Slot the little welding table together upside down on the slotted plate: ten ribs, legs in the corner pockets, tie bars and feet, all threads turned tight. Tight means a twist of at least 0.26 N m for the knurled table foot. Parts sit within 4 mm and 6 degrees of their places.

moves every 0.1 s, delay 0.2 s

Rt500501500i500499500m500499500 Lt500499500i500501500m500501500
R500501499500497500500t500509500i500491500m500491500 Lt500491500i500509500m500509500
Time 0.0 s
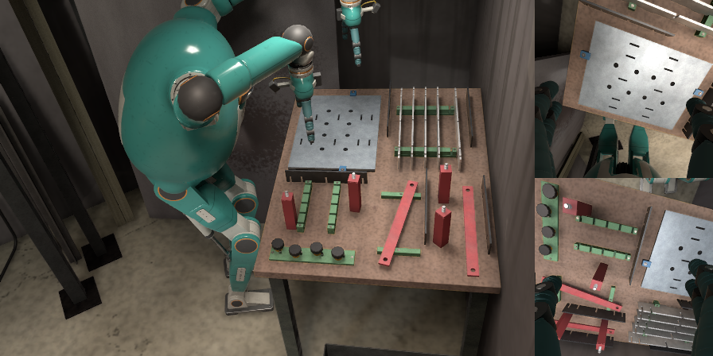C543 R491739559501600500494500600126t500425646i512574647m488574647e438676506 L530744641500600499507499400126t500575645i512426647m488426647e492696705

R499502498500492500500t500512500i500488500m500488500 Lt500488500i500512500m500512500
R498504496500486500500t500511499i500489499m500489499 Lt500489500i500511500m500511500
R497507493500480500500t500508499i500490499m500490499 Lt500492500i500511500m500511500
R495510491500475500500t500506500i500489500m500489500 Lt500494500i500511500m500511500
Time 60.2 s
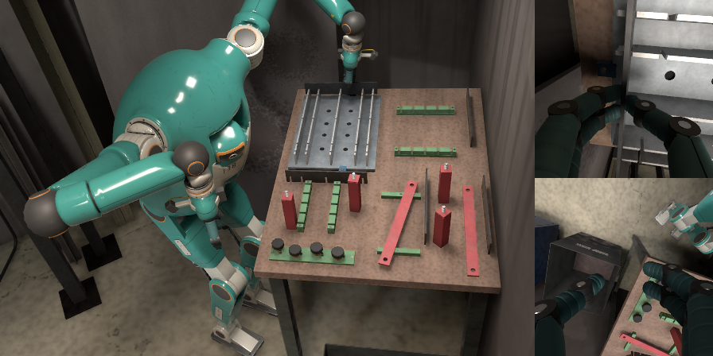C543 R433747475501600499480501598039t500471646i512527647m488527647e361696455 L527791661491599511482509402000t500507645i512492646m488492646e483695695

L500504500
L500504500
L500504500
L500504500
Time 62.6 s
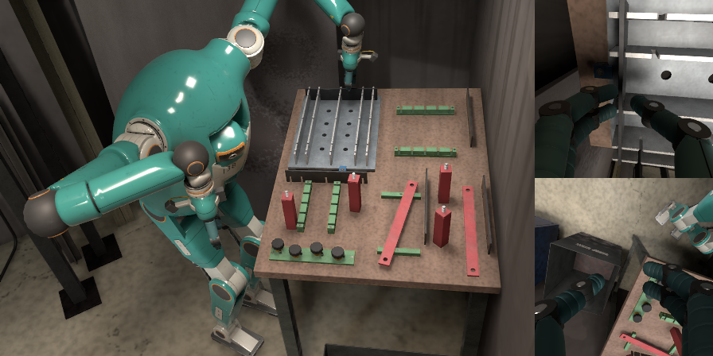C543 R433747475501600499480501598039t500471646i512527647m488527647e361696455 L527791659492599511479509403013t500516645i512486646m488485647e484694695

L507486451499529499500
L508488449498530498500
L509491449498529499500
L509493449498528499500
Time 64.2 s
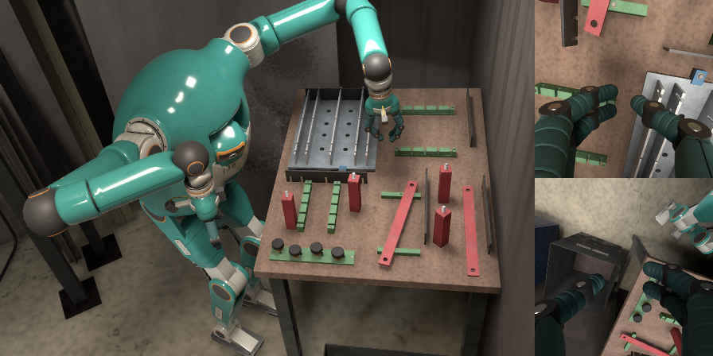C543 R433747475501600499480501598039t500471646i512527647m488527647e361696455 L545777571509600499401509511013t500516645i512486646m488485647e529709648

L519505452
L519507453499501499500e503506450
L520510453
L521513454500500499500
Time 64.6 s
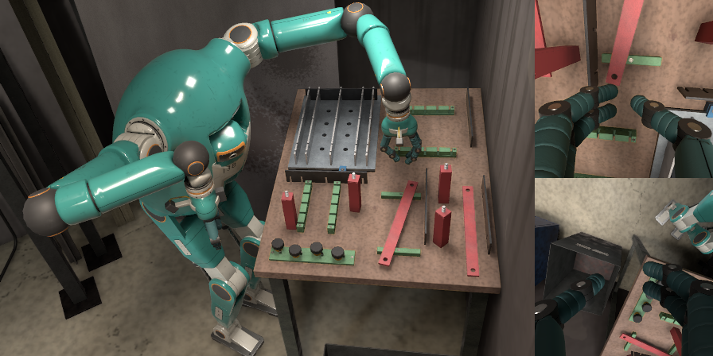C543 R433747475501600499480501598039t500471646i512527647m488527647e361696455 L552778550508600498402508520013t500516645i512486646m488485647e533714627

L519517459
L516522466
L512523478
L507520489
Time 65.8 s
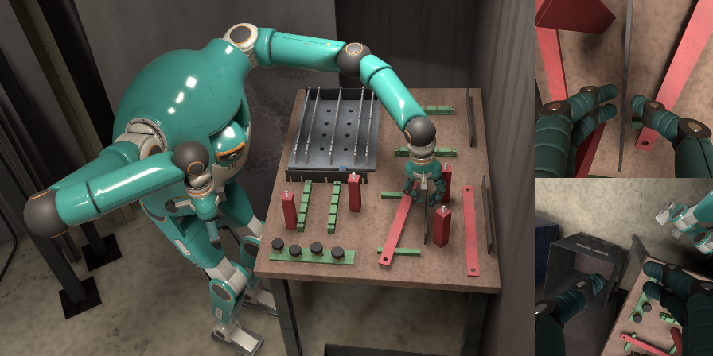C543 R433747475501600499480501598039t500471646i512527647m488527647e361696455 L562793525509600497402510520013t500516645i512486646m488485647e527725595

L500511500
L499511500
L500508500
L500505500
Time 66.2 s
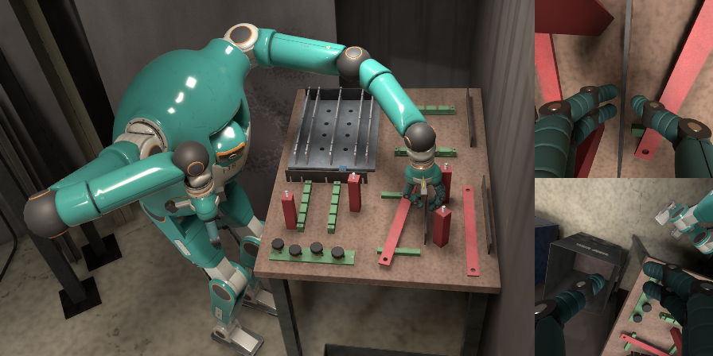C543 R433747475501600499480501598039t500471646i512527647m488527647e361696455 L562797524509600497402510520013t500516645i512486646m488485647e526727593

hold
hold
Lt500496500i500503500m500504500
Li500504500m500505500
Lt500496500i500504500m500505500
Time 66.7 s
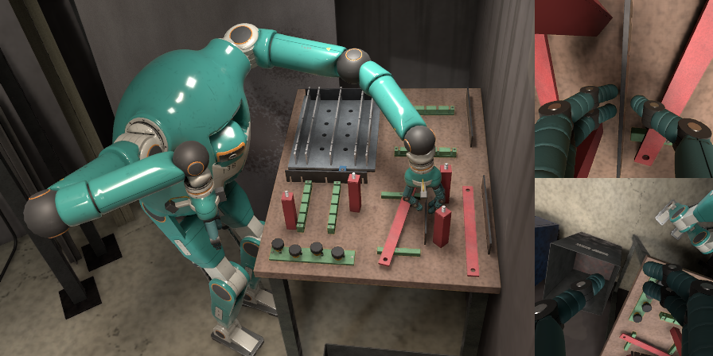C543 R433747475501600499480501598039t500471646i512527647m488527647e361696455 L562799524509600497402510520013t500516645i512486646m488485647e526728593

Lt500496500i500504500m500505500
Lt500496500i500504500m500505500
Lt500496500i500504500m500505500
Lt500495498i500504499m500505498
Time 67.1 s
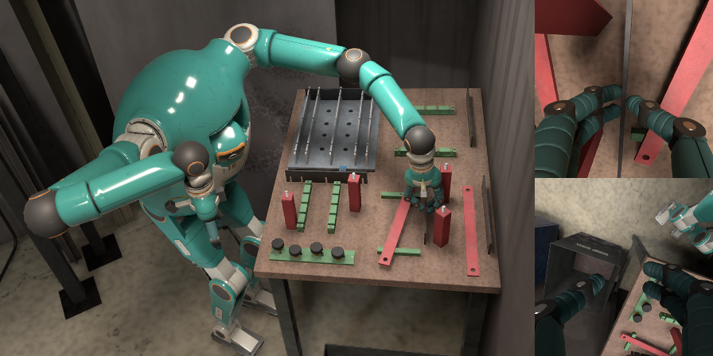C543 R433747475501600499480501598039t500471646i512527647m488527647e361696455 L562799524509600497402510520005t500512645i512489646m488490647e526728593

Lt500482491i500513494m500514493
Lt500472482i500522488m500523487
Lt500469479i500524486m500525485
L500499500t500469479i500525486m500526485
L500495500
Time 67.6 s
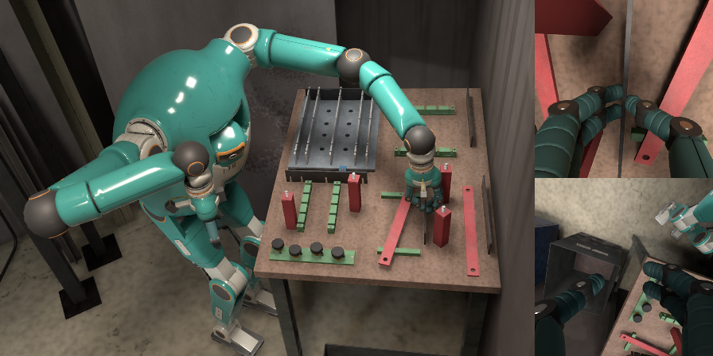C543 R433747475501600499480501598039t500471646i512527647m488527647e361696455 L562799524509600497402510520000t500508645i512492646m488493647e526728593

L500491500t500470480
L500483500
L500480500
L500484499
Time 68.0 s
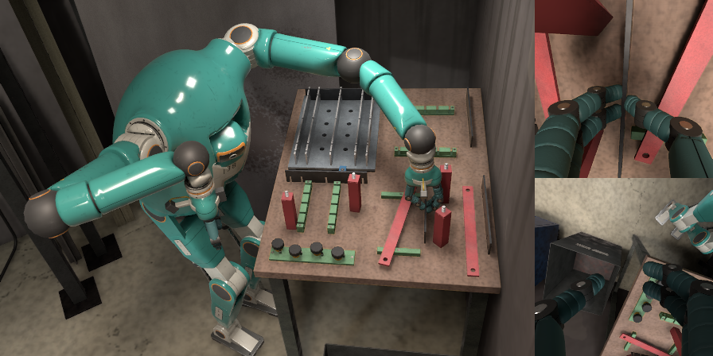C543 R433747475501600499480501598039t500471646i512527647m488527647e361696455 L562798524509600497402510520000t500508645i512493646m488493647e526728593

hold
L500497500
hold
hold
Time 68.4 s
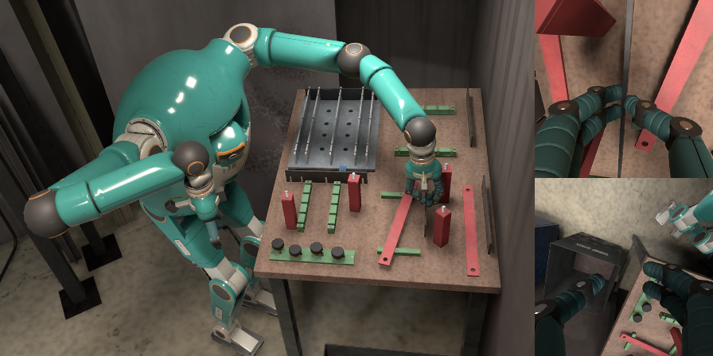C543 R433747475501600499480501598039t500471646i512527647m488527647e361696455 L562792524509600497402510520000t500508645i512493646m488493647e527725594

hold
L499492501501498500500
L498485504501495500500
L494480512501490500500
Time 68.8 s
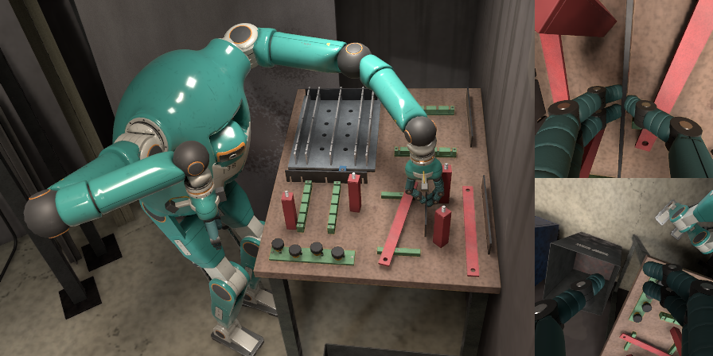C543 R433747475501600499480501598039t500471646i512527647m488527647e361696455 L562792524509600497402510520000t500508645i512493646m488493647e527725594

L490480521501485500500
L486481529501483500500
L483483535501482500500
L481485539501482501500
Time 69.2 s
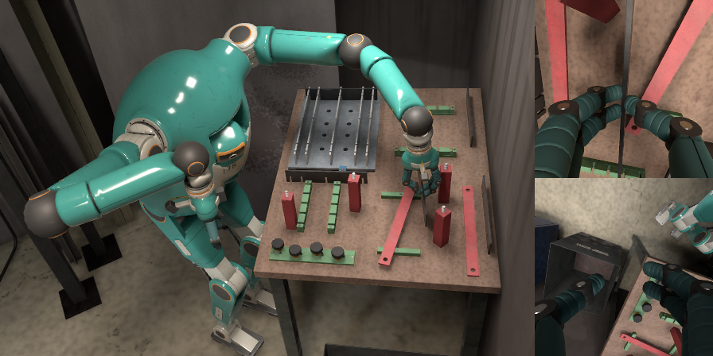C543 R433747475501600499480501598039t500471646i512527647m488527647e361696455 L560785529509600499401509506000t500508645i512493646m488493647e529720600

L481487541501482501500
L480489544501482501500
L479489545502481501500
L478490545502481501500
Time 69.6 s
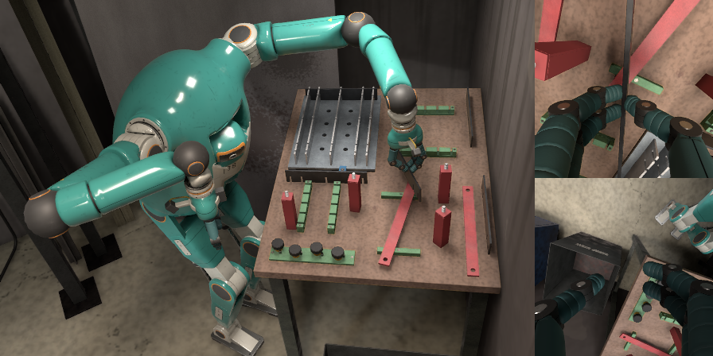C543 R433747475501600499480501598039t500471646i512527647m488527647e361696455 L553779544509600502402509482000t500508645i512493646m488493647e532714618

L478492545501482501500e493488542
L478493546501482501500e490488543
L478494546501482502500e488491542
L478496547501481502500e485491542
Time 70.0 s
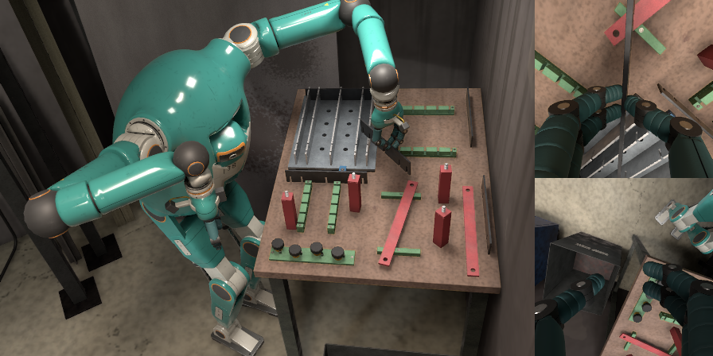C543 R433747475501600500480501598039t500471646i512527647m488527647e361696455 L545776564507600505411509456000t500508645i512493646m488493647e531710637

L479496546501481501500e482491541
L479495545501482501500m500527484e479491541
L479498545501482502500e476492540
L480501544501482502500
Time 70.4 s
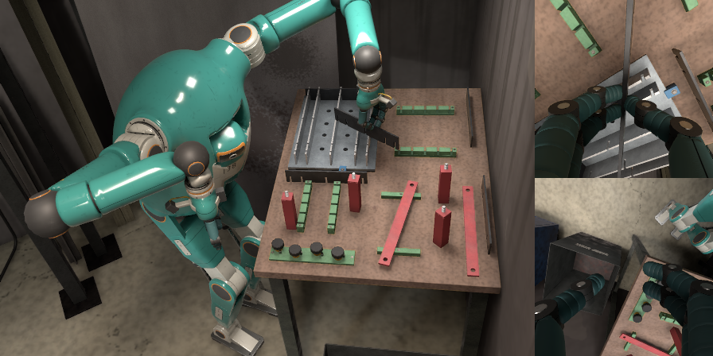C543 R433747475501600499480501598039t500471646i512527647m488527647e361696455 L535774587504600507429508430000t500508645i512493646m488493647e525706657

L480501542501482501500
L481504540501482502500
L482505537501482502500
L485508532501483501500
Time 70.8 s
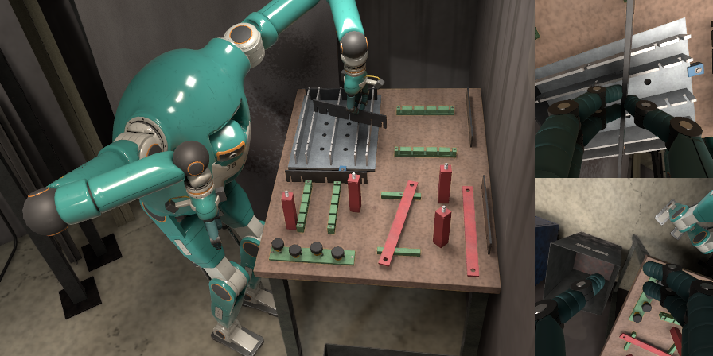C543 R433747475501600499480501598039t500471646i512527647m488527647e361695455 L526774607500600509450508414000t500508645i512493646m488493647e514702674

L489510525501485501500
L493511515500489501500
L496509507500492501500
L499505503
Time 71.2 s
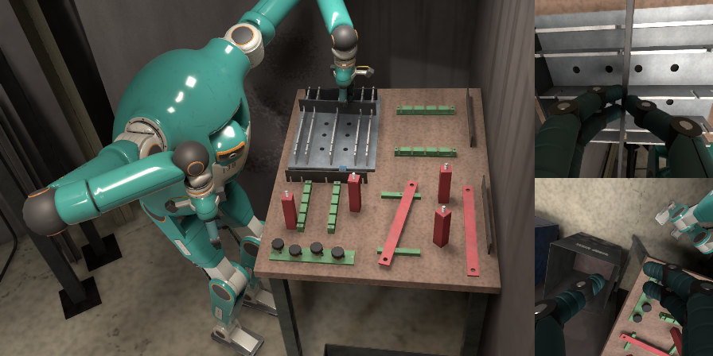C543 R433747475501600499480501598039t500471646i512527647m488527647e361695455 L520778621497600509474507404000t500508645i512493646m488493647e502700685

L500500501
hold
hold
L500499499500500501500
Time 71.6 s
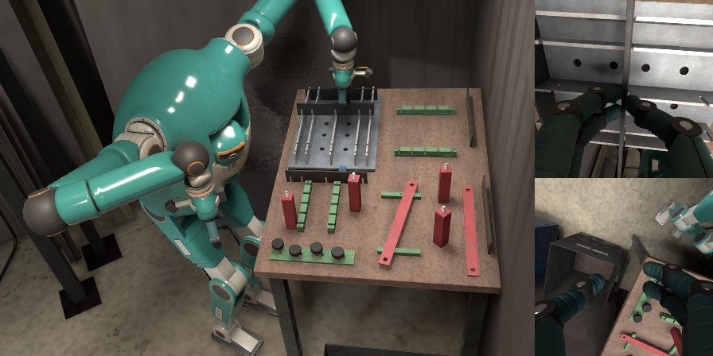C543 R433747475501600499480501598039t500471646i512527647m488527647e361695455 L519781623495600508481507402000t500508645i512493646m488493647e501700686

L500501499
L501503499
L501504499500500502500
L500505499
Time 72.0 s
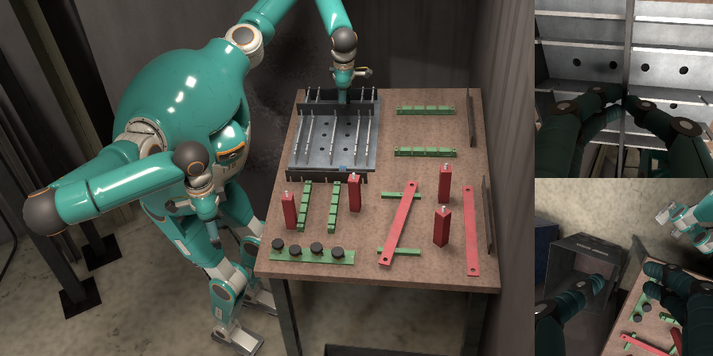C543 R433747475501600499480501598039t500471646i512527647m488527647e361695455 L519782623495600508481507402000t500508645i512493646m488493647e501700686

L500505500
L500504500
L500504500
L500504500
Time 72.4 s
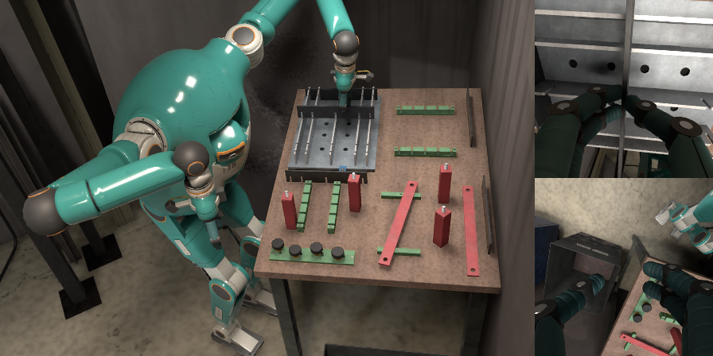C543 R433747475501600499480501598039t500471646i512527647m488527647e361695455 L519784623493599508481507402000t500508645i512493646m488493647e502701685

L500504500
L499504500
L499504500
L500504500
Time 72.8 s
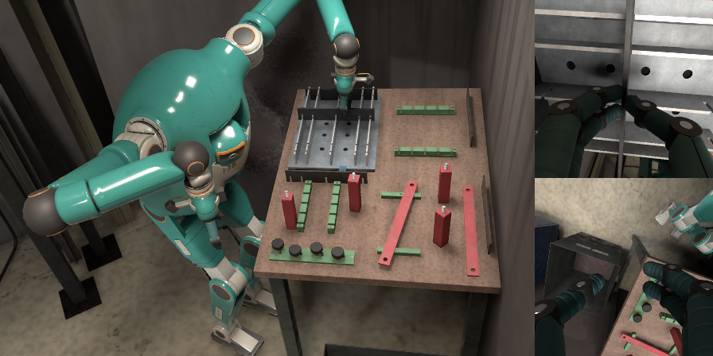C543 R433747475501600499480501598039t500471646i512527647m488527647e361695455 L519787623494599508481507402000t500508645i512493646m488493647e503701685

L500504500
L499504500
L499504500
L500505499
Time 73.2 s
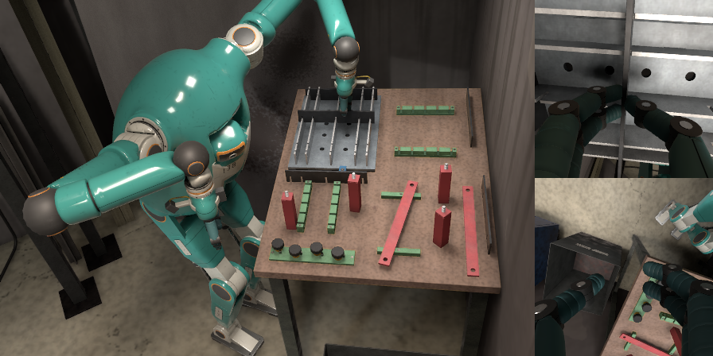C543 R433747475501600499480501598039t500471646i512527647m488527647e361695455 L519789623493599508481507402000t500508645i512493646m488493647e504702685

L500505500
L499504500
L499504500
L499504499
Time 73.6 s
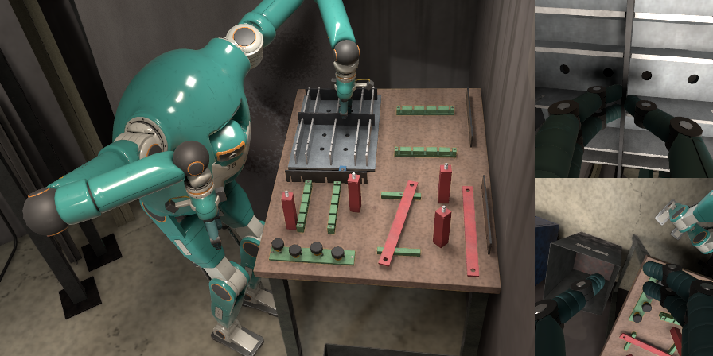C543 R433747475501600499480501598039t500471646i512527647m488527647e361695455 L519792623493599508481507402000t500508645i512493646m488493647e505703684

L499505500
L499505500
L500504500
L500504500
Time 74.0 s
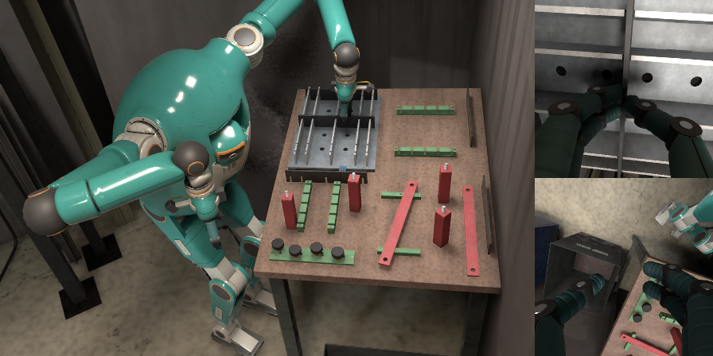C543 R433747475501600499480501598039t500471646i512527647m488527647e361695455 L519794623493599508481507402000t500508645i512493646m488493647e506704683

L500503499
hold
hold
L500502500500500500500t500484492i500513494m500515493
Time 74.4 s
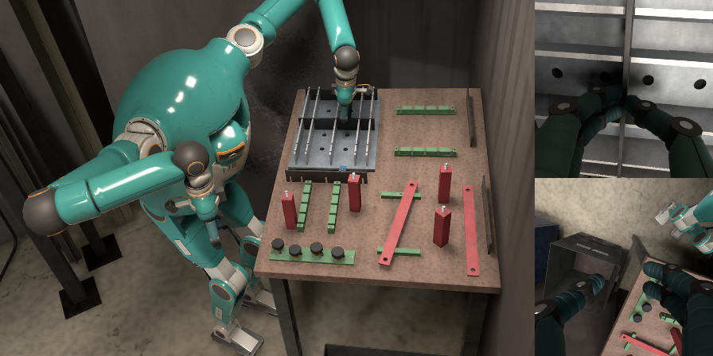C543 R433747475501600499480501598039t500471646i512527647m488527647e361695455 L519796623493599508481507402000t500508645i512493646m488493647e507705683

Lt500499500i500501500m500501500
Lt500501500i500499500m500499500
L500501500t500503500i500498500m500498500
L500500500t500503499i500497499m500497499
L500497500t500505500i500496500m500495499
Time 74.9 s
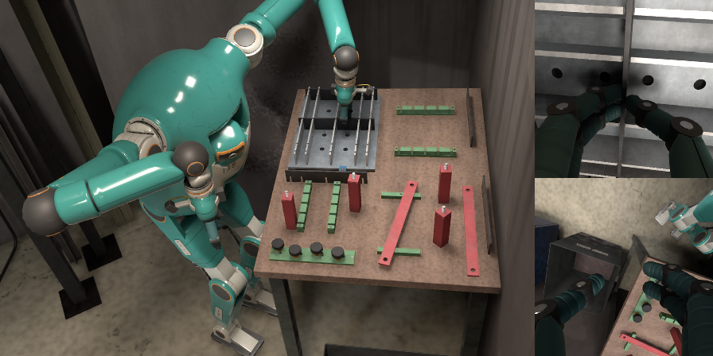C543 R433747475501600499480501598039t500471646i512527647m488527647e361695455 L519796623494599508481507402001t500509645i512491646m488491647e507705683

L500489500i500496500
L502481500500501500500
L511478499500505499500
L523478498499511498500
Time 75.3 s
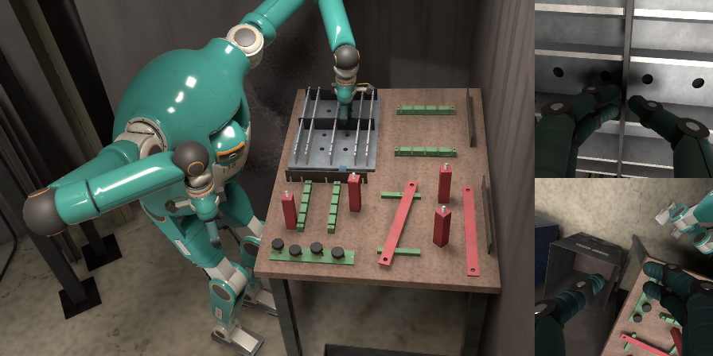C543 R433747475501600499480501598039t500471646i512527647m488527647e361695455 L519794623494599508481507402010t500514645i512487646m488487646e506704683

L536482497498517496500
L544486496497521495500
L548489495498524495500
L550492495499525494500
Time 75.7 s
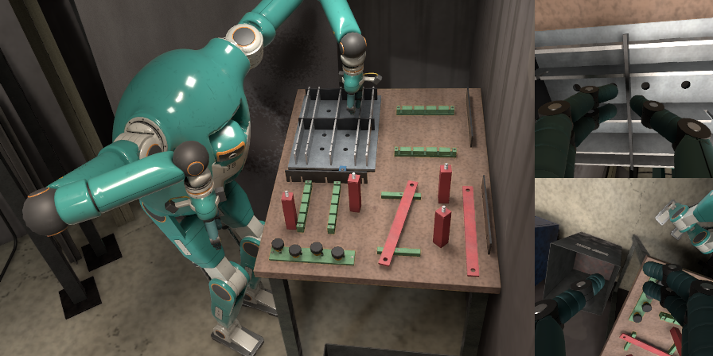C543 R433747475501600499480501598039t500471646i512527647m488527647e361695455 L529785622498600507466506406012t500515645i512486646m488485646e505702684

L551495496499525493500e511501489
L551497496500525493500
L551498495501525493500
L550500496501525493500
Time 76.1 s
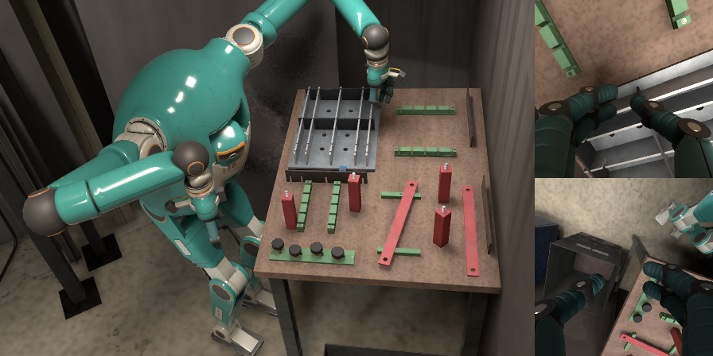C543 R433747475501600499480501598039t500471646i512527647m488527647e361696455 L551782619509600503435508424012t500515645i512486646m488485646e509703680

L550501496502525492500
L551503496503524492500
L550505495503524492500
L550506495504524492500
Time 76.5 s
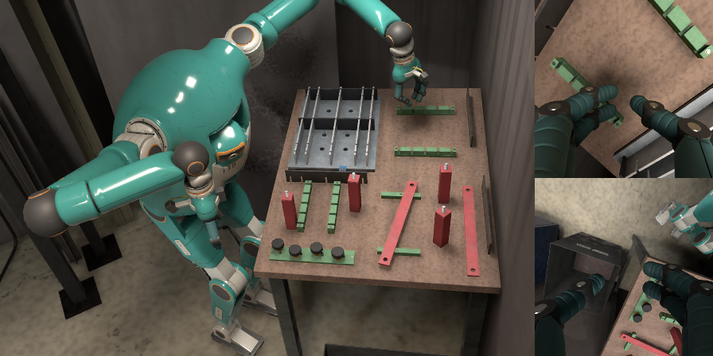C543 R433747475501600499480501598039t500471646i512527647m488527647e361696455 L573781616520598499413517453012t500515645i512486646m488485646e516706673

L550508496505524491500
L548510496505523491500
L544514496505521492500
L537517497505518493500
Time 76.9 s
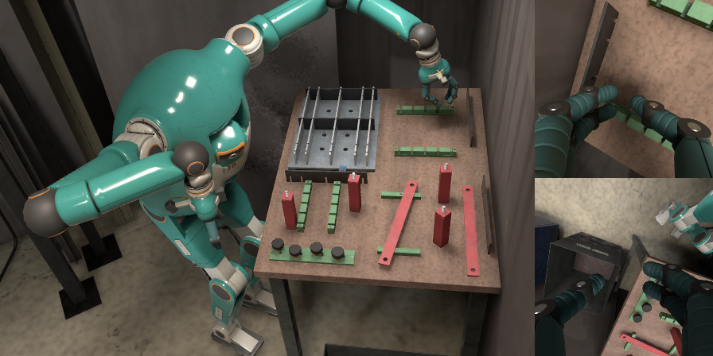C543 R433747475501600499480501598039t500471646i512527647m488527647e361696455 L596783613530595495405530488012t500515645i512486646m488485646e523712664

L525518498504512495500e509512482
L513516499502506497500
L505509499
L501504500500501499500
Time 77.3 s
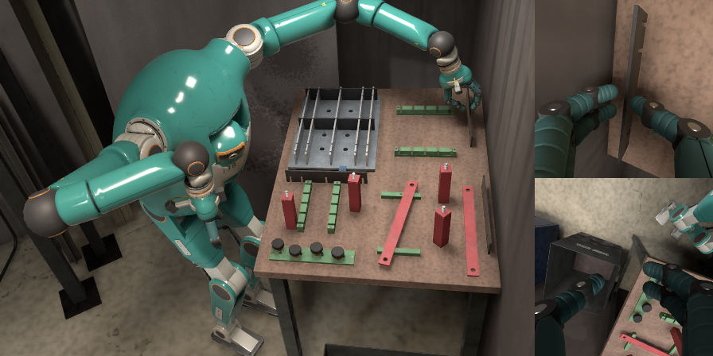C543 R433747475501600499480501598039t500471646i512527647m488527647e361696455 L611789612537592492408538513012t500515645i512486646m488485646e528719654

L500500500
hold
L500500500
L500504500
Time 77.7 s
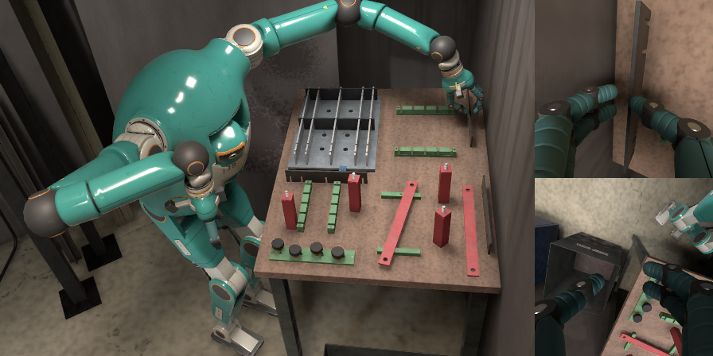C543 R433747475501600499480501598039t500471646i512527647m488527647e361696455 L613792611539592492410540517012t500515645i512486646m488485646e528720653

L499509500
L499512500
L499513500
L500512500
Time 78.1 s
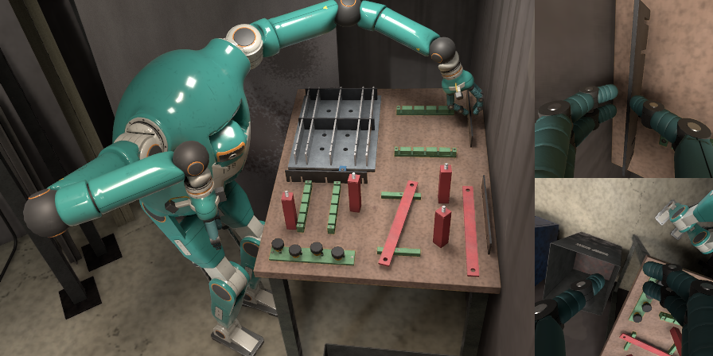C543 R433747475501600499480501598039t500471646i512527647m488527647e361696455 L613794611539592492410540516012t500515645i512486646m488485646e528721653

L500509500
hold
L500501501
Lt500497500i500503500m500504500
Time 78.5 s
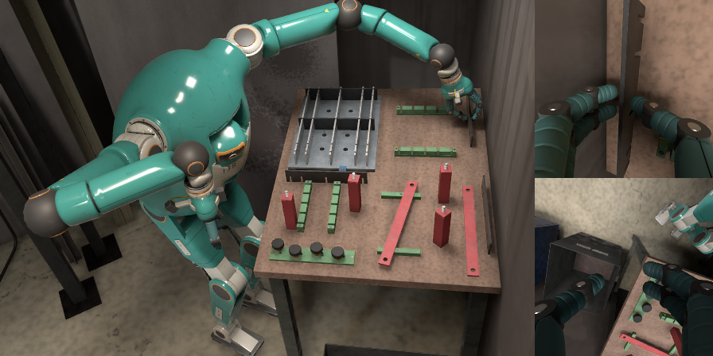C543 R433747475501600499480501598039t500471646i512527647m488527647e361696455 L613799611539592492410540517012t500515645i512486646m488485646e529723652

Lt500496500i500504500
Lm500504500
Lt500496500i500504500m500505500
Lt500496500i500504500m500505500
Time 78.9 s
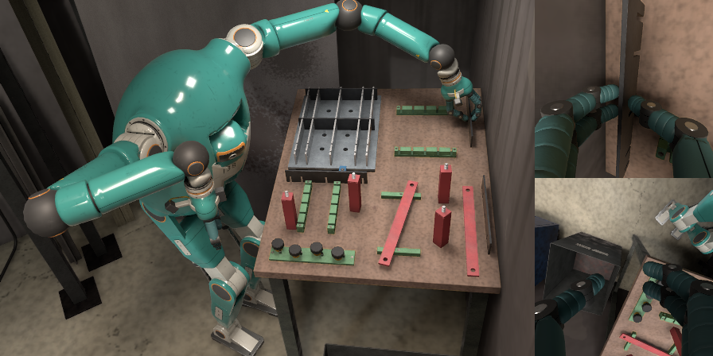C543 R433747475501600499480501598039t500471646i512527647m488527647e361696455 L613799611539592492410540516007t500512645i512488646m488488646e529724652

Lt500501500i500504500m500505500
Lt500494497i500504498m500505497
Lt500481490i500513494m500514493
Lt500470482i500520489m500521488
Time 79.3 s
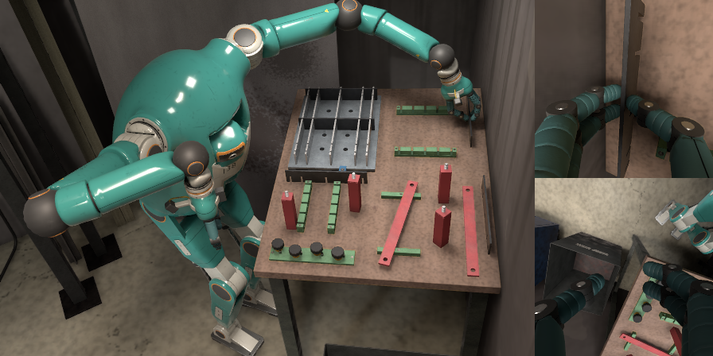C543 R433747475501600499480501598039t500471646i512527647m488527647e361696455 L613799612539592492410540516003t500511646i512491647m488491647e529723652

Lt500469480i500522488m500523487
Li500523487m500524486
L501496500
L500491499i500524487
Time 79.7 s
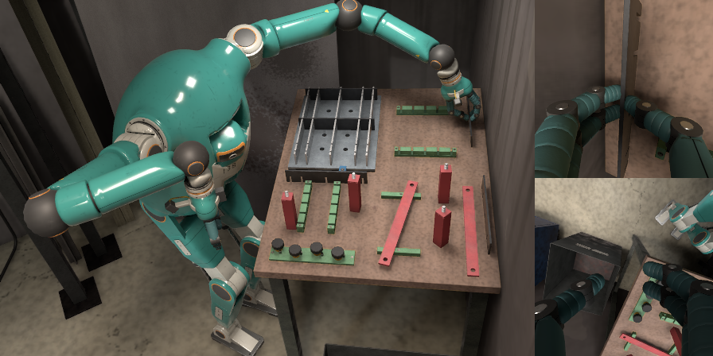C543 R433747475501600499480501598039t500471646i512527647m488527647e361696455 L613800612539592492410540517000t500508644i512492646m488492646e529724652

L500483499
L500479500
L500484500500500500500
hold
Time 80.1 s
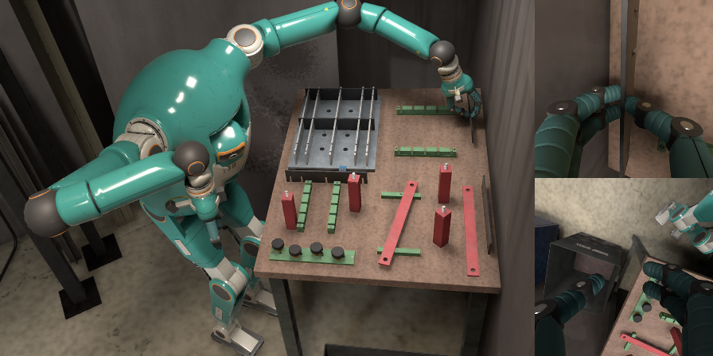C543 R433747475501600499480501598039t500471646i512527647m488527647e361696455 L613795612539592492410540516000t500508644i512492646m488493646e528722653

L500498500
hold
L499496500
L498491500500497501500
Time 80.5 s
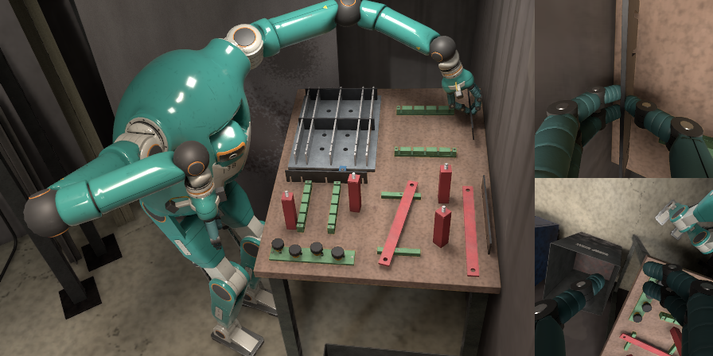C543 R433747475501600499480501598039t500471646i512527647m488527647e361696455 L613793612539592491410540516000t500508644i512492646m488493646e528721654

L496485501500494502500
L489480504499490503500
L481479508499487504500
L473481511498484504500
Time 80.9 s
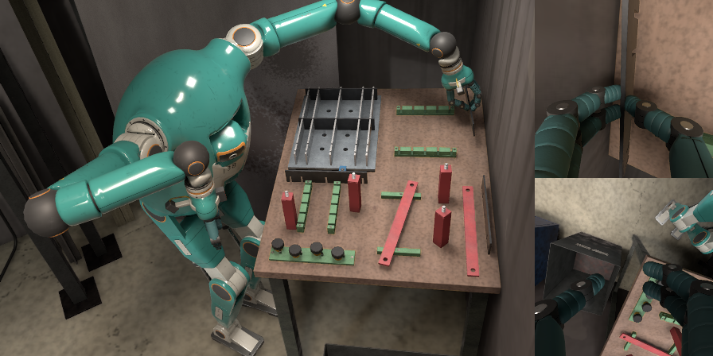C543 R433747475501600499480501598039t500471646i512527647m488527647e361696455 L612789612537593493408538510000t500508644i512492646m488492646e528719654

L468483513498483504500
L464485515499483505500
L462486516499483505500
L461488516499482505500
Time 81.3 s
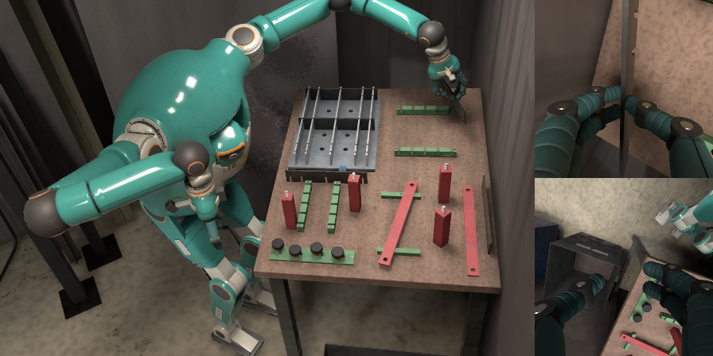C543 R433747475501600499480501598039t500471646i512527647m488527647e361696455 L600781618532595499406532487000t500508644i512493645m488492646e524712662

L460489517499482504500
L458491517499482504500
L458492518500482504500
L458493517501483504500
